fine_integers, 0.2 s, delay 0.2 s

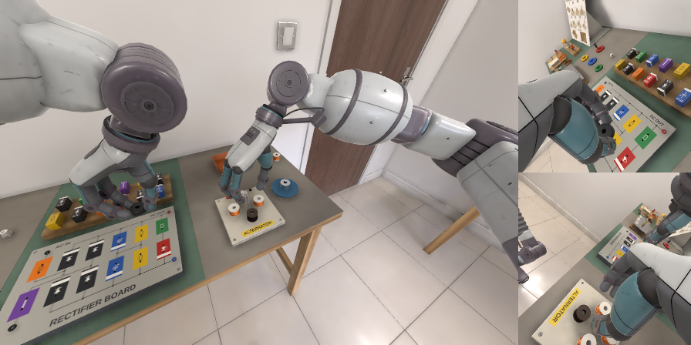R 560 -118 120, 1 0 -100, -28 96 0, 43, tips 21 26 153, 30 90 154, 5 89 154. L 563 126 156, 1 -1 -100, -19 -98 0, 20, tips 22 -35 153, 30 -77 154, 6 -75 154. Base. Head -20 39. Camera 255 -30 431, 73 -27 -63, -35 -94 0
56034,-11753,11965,-4419,31048,-59,4280,2126,2636,15286,2984,8976,15413,543,8935,15431,56295,12611,15630,31226,-2919,123,2043,2178,-3500,15274,3035,-7673,15405,584,-7492,15386,0,0,0,-3540,6772

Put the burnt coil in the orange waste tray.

54904,-11791,7123,-4417,31053,-46,4281,2135,2642,15288,3029,8953,15412,547,8926,15389,56304,12635,15625,31225,-2918,120,545,2337,-4705,14973,2961,-6857,15154,607,-7202,15284,-11,6,1,-3544,6772
